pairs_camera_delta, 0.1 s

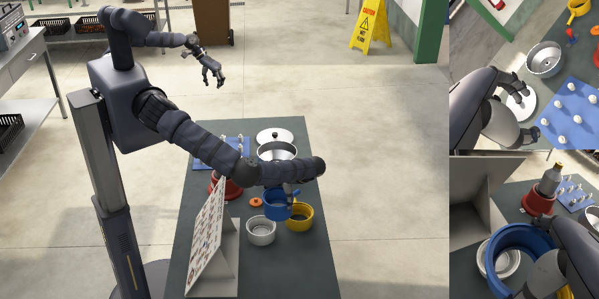R 199 187 1747, -20 89 41, -57 -45 69, 96, tips 15 -13 122, 21 115 118, 4 110 123, -12 108 120, -29 106 101. L -55 -309 2220, 6 84 53, -90 -19 40, 47, tips 15 -15 124, 24 -78 126, 6 -78 126, -10 -40 66, -21 -39 60. Base. Camera 1336, -7 -83 -55

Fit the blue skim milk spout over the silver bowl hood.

R: position x=+10 y=-43 z=+31 rotation rx=-0.3 ry=-3.7 rz=-2.5 grip=-1 thumb thumb_x=-4 thumb_y=+20 thumb_z=+3 index index_x=+0 index_y=-13 index_z=+5 middle middle_x=+1 middle_y=-13 middle_z=+2 ring ring_x=+1 ring_y=-6 ring_z=+2 little little_x=+0 little_y=+0 little_z=+0 | L: position x=+0 y=+0 z=+0 thumb thumb_x=+0 thumb_y=+0 thumb_z=+0 index index_x=+0 index_y=+0 index_z=+0 middle middle_x=+0 middle_y=+0 middle_z=+0 ring ring_x=+0 ring_y=+0 ring_z=-1 little little_x=+0 little_y=+0 little_z=+0 | base forward=+0 left=+0 turn_left=+0.0
